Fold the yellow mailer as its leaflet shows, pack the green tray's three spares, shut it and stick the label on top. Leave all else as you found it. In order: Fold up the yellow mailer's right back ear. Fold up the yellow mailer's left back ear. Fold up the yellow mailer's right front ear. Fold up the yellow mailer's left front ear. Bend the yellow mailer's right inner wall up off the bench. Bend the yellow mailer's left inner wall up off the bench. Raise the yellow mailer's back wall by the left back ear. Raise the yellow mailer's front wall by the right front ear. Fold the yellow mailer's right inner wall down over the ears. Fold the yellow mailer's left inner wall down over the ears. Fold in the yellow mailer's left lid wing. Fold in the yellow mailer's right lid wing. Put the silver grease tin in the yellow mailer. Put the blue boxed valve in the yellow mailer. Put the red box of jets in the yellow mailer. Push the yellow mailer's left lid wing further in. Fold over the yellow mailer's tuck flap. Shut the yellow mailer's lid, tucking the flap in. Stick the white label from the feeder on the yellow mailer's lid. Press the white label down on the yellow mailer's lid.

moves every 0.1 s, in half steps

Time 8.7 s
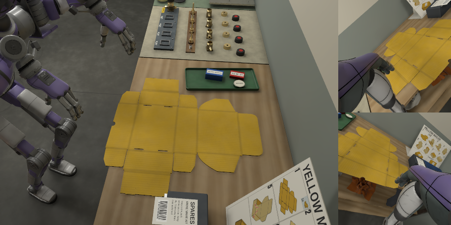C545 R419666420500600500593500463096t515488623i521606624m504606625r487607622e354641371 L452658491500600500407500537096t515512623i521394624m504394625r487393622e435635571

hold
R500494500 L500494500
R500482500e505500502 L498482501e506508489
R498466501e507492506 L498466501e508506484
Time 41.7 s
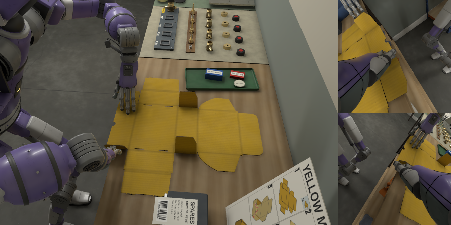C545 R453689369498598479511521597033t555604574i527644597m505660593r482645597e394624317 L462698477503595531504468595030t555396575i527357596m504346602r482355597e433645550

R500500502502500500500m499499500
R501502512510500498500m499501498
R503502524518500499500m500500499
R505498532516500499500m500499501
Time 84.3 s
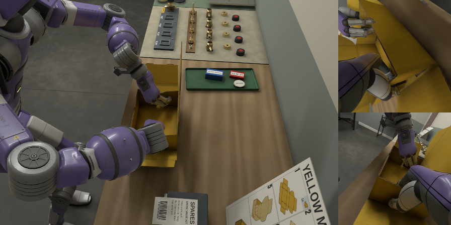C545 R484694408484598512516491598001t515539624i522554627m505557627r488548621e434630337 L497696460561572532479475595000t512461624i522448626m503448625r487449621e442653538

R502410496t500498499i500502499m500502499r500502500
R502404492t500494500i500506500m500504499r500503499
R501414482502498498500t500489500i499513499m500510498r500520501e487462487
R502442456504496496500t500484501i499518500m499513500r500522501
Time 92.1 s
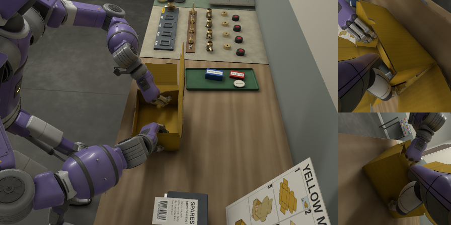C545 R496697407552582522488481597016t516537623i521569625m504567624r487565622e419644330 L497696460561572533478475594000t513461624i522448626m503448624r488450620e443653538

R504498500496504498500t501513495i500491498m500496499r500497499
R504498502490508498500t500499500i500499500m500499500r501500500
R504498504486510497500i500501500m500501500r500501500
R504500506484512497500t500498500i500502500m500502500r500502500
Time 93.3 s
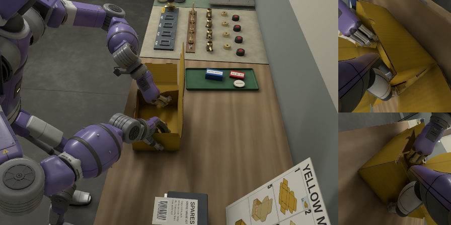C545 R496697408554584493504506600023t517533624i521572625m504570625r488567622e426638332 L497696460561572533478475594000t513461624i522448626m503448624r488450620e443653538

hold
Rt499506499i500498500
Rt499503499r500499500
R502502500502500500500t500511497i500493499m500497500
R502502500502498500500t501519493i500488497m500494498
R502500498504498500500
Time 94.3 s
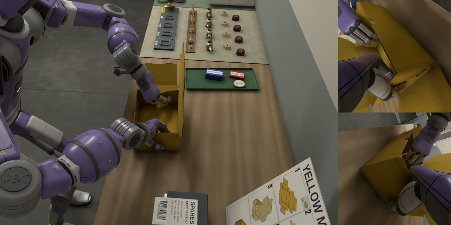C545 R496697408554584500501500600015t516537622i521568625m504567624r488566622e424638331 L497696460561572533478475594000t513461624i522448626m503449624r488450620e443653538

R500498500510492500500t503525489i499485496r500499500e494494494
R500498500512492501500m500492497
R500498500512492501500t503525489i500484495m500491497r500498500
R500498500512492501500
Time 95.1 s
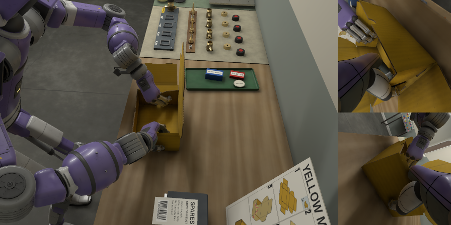C545 R496697407553583519490484598013t517538623i521567625m504565625r487564622e421641330 L497696460561572533478475594000t513461624i522448626m503449624r488450620e443654538

R500498496512494499500t501516494i499490497
R500498498510496498500t502517493m500494497
hold
Rt502521491i500488496m500493497r501496499
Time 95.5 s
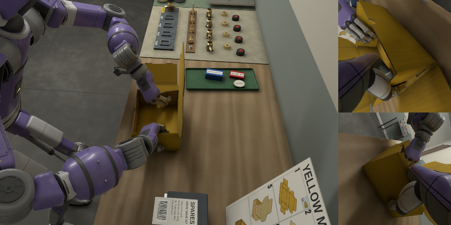C545 R496696407552582524488480597013t517538623i521567625m504566625r487564622e419644330 L497696460561572533478475594000t513461624i522448626m503449624r488450620e443654538

Rt501518493i500489497m500494498
Rt502521491i500488496m500493497
Rt501516494i499491498m500494498r500497499
Ri499491497
Rt501517493i499490497m500494497
hold
Rt501520491i500488496m500493497r500496499
Rt502523490i500486496m501492497
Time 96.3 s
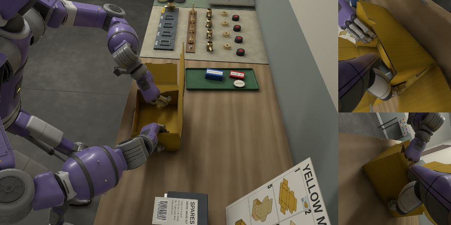C545 R496696407552582524488480597013t517538623i520566625m504565625r487564622e419644330 L497696460561572533478475594000t513461624i522448626m503449624r488450620e443654538

Rt502525488i500485495
Rt502525488i500485495m501491496r501494498
Rt501522491i499487496m500492497r501495498
Rt500516494i499490497m500494498
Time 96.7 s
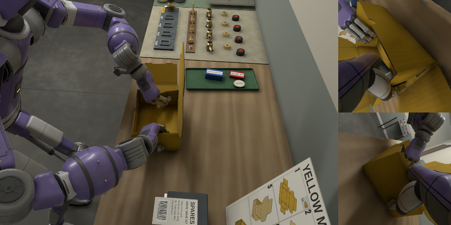C545 R496696407552582523488480597011t517539623i521565625m504564625r488563622e419644330 L497696460561572533478475594000t513461624i522448626m503449624r488450620e443654538

R502500500500500498500t500512496i499493498m500495498r500497499
R502500502494504498500t500505498i500498499m500498499r500499500
R502500504488508499500t500500499i501500500m500501500r500501500e512470499
R502502506484510499500t500499500i501501500m500501500r500501500
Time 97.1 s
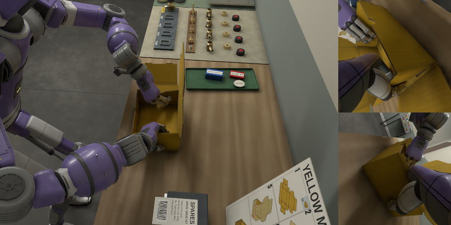C545 R496696407553583518491485598014t517537623i521567625m504566625r488564622e421640330 L497696460561572533478475594000t513461624i522448626m503449624r488450620e443654538

R500502508484512499500t500499500i500501500m500502500r500502500
R500502508482512501500t500499500i500502500m500502500r500503500
R500504508482510501500
R502504508482510501500t500500499
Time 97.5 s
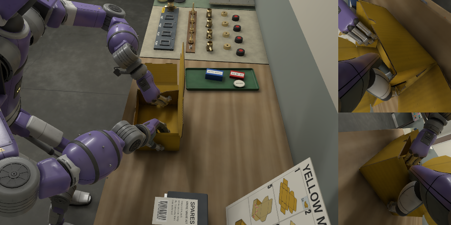C545 R496696408554584502499498600021t517534624i521570625m504568625r488567622e425635331 L497696460561572533478475594000t513461624i522448626m503449624r488450620e443654538

R502502506484512499500t500501499
R502502504490508500500
Rt500503499
hold
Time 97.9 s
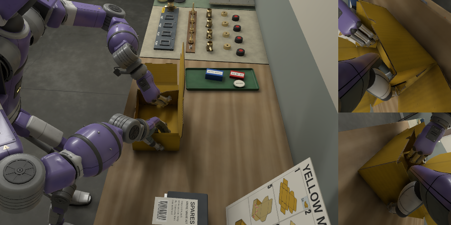C545 R496697408554584493504506600022t517533623i521570625m504568625r488568622e427635332 L497696460561572533478475594000t513461624i522448626m503449624r488450620e443654538

Rt501504499
hold
Rt501505498i500499499
Rt499496501i500501500m500498500r500496500
R502500500502500500500t498495501m500496500r500494500
R502500500504498500500i500502500
R502500498504498500500t500508498i499495499m500498499r500500499
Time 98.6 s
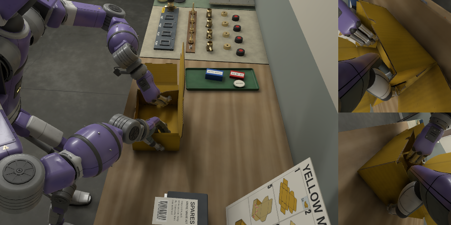C545 R496697409554584495503504600025t515529624i521571625m504567625r488563622e427635332 L497696460561572533478475594000t513461624i522448626m503449624r488450620e443654538

R502500496504498500500t502521493i499488497m500495497r500502499
R502502496506496500500t503530488i499483496m500493497
R502500498508494500500t502521492i500489497r500498499
R500498502508494500500t502520492i500489497m500493498r500497499
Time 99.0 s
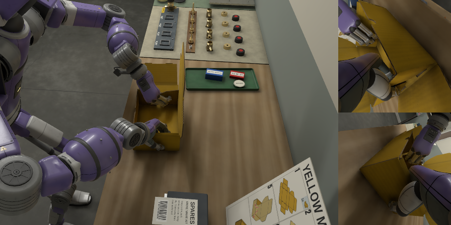C545 R496697407554584499501500600013t515538622i521565624m504565624r488565621e425634331 L497696460561572533478475594000t513462624i522448626m503449624r488450620e443654538

R500498502510494500500t503522491i500487496m500492497
R500500500510492500500r500497499
R500498500512492501500t503524490i499486496m501491497
R500498500512492501500m501490497
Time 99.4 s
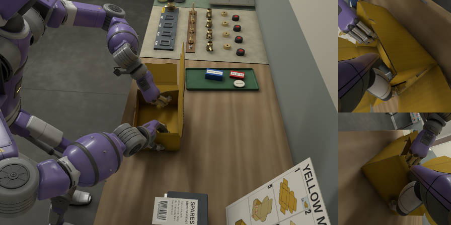C545 R496697407554584508496493600011t515538622i521564624m504564624r488563621e424635330 L497696460561572533478475594000t513462624i522448626m503449624r488450620e443654538

R500498500512492499500e490510496
R500498500512492499500i500486495
R502498498512492501500
R502500498514492501500
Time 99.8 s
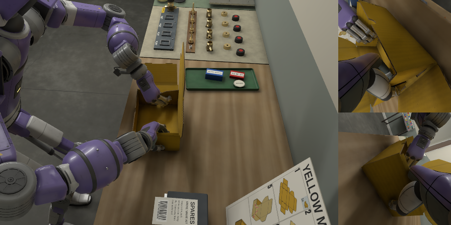C545 R496697407553583517490485598010t516539622i521564624m505563625r488563621e422638330 L497696460561572533478475594000t513461624i522448626m503449624r488450620e443654538

R500498498512494499500
R500498498508496498500
hold
hold
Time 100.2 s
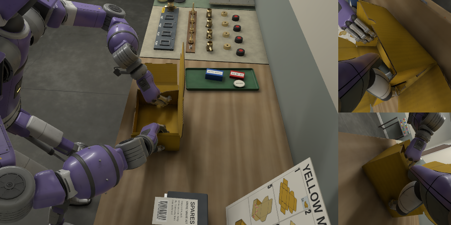C545 R496697407552582523488480597010t516539622i522563624m505563625r488563621e420641330 L497696460561572533478475594000t513461624i522448626m503449624r488450620e443654538

hold
hold
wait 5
R500500502498502498500t501511496i499493498m500495498r500498500
R500500504492504500500t500499500i500499500m500499500r500499500
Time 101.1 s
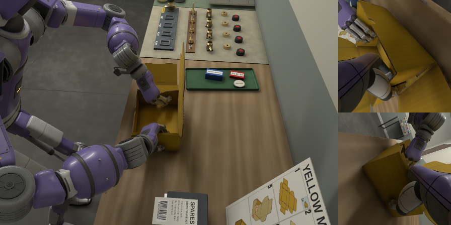C545 R496697407553582522489482598010t516539622i522564624m505563625r487563621e421640329 L497696460561572533478475594000t513461624i522448626m503449624r488450620e443654538

R500502508482510499500i500501500m500501500r500501500
R499504512474516499500t500499500i500501500e534440510
R499504514470518501500
R501504514472518501500
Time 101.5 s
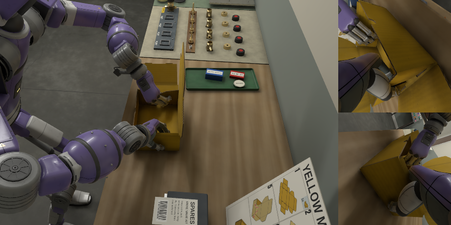C545 R496697408554584505497496600016t516535623i521566625m505564625r487564621e427630331 L497696460561572533478475594000t513461624i522448626m503449624r488450620e443653538

R504504508482514499500t500504499r500499500
Rt501506498
Rt501507498
Rt501508498i500499500
R502502502t500503499m500498499r500499501
Rt501514496i499492498m500495498r500498501
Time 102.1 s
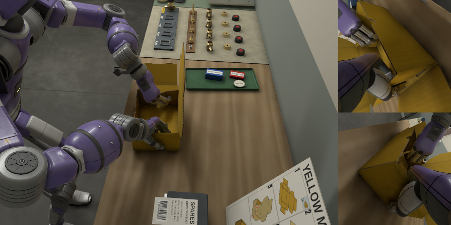C545 R496697408555583492505507600017t515533623i521566625m505564625r487563621e429630333 L497696460561572533478475594000t513461624i522448626m503449624r488450620e443654538

Rt503524491i499486496m500492497
R502502502502498502500t503529488i499484495m500491497
Rm500492497r500498500
R500500502504496500500t504527487i499487495m500492497r500498500
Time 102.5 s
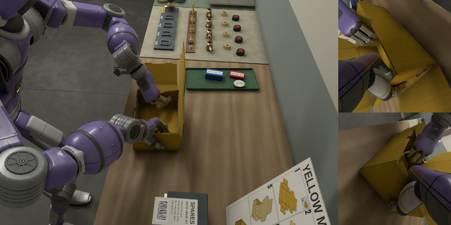C545 R496697408554584492504506600009t515537623i521561624m504561624r487561622e429629333 L497696460561572533478475594000t513462624i522448626m503449624r488450620e443654538

R500498504508496500500t504527488r500498500
R500498504510494500500t504526488r501495498
R500498502512492501500i500487495r501494498
R500498502512492501500
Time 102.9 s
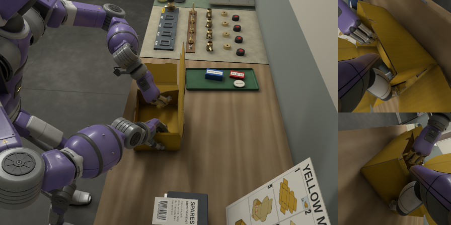C545 R496697408554584500500500600008t514537623i520561624m504560625r488560622e428629332 L497696460561572533478475594000t513462624i522448626m503449624r488450620e443654538

R500498500514492501500
R500498500514492501500r500495498
R500498500514492501500e488516493
R500498500514492501500
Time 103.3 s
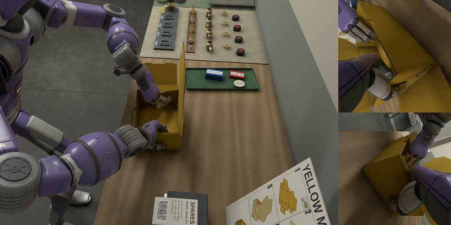C545 R496697407554584510494492599007t515538622i521560624m504560625r488560622e425631330 L497696460561572533478475594000t513462624i522448626m503449624r488450620e443654538

R500496498514492499500
R500496498514492499500
R500496498514492499500
R502498500510494498500
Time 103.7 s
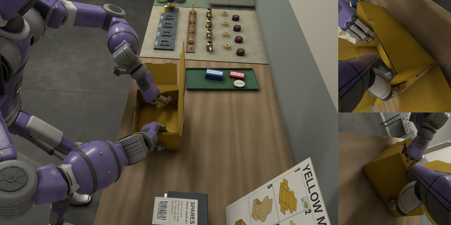C545 R496697407553582520489483598007t515538622i521560624m504560625r487560622e422637330 L497696460561572533478475594000t513462624i522448626m503449624r488450620e443654538

hold
hold
hold
R500506500t503520492i500490497m500494498
